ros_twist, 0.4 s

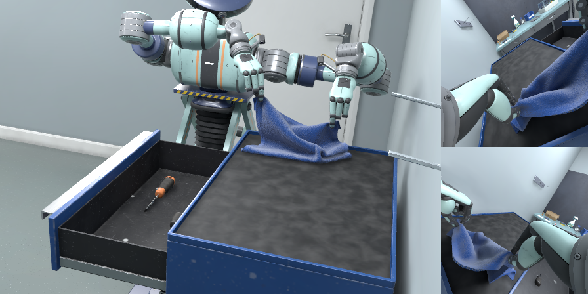R 458 260 310, 9 29 -95, 87 44 22, 0, tips 15 38 123, 17 54 124, 7 45 62, -10 43 55. L 426 475 254, 6 -2 -100, -100 -6 -6, 0, tips 16 -40 122, 16 -57 124, 7 -45 63, -10 -43 55. Camera 1979 574 779, -89 -25 -38, -29 96 6

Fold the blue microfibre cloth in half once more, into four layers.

right_twist: {linear: {x: -0.039, y: 0.012, z: 0.116}, angular: {x: 0.23, y: -0.02, z: -0.35}}
right_gripper: {position: 0.000}
right_thumb: {thumb_x: 0.000, thumb_y: 0.000, thumb_z: 0.000}
right_index: {index_x: 0.000, index_y: 0.000, index_z: 0.000}
right_middle: {middle_x: 0.000, middle_y: 0.000, middle_z: 0.000}
right_ring: {ring_x: 0.000, ring_y: 0.000, ring_z: 0.000}
left_twist: {linear: {x: 0.004, y: 0.067, z: 0.147}, angular: {x: -0.08, y: -0.18, z: -0.06}}
left_gripper: {position: 0.000}
left_thumb: {thumb_x: 0.000, thumb_y: 0.000, thumb_z: 0.000}
left_index: {index_x: 0.000, index_y: 0.000, index_z: 0.000}
left_middle: {middle_x: 0.000, middle_y: 0.000, middle_z: 0.000}
left_ring: {ring_x: 0.000, ring_y: 0.000, ring_z: 0.000}
